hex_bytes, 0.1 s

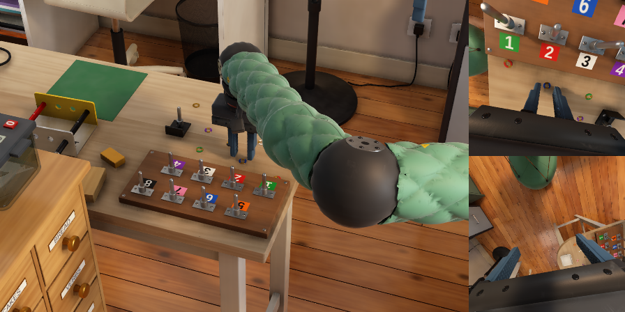R 347 733 1277, 0 100 0, -47 0 -88, 110. L 1 1028 1197, 0 100 0, -94 0 34, 25. Camera 1056, -1 66 75, 100 2 0

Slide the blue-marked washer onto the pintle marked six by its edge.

8008008008008008000007FD803811800800800C5F
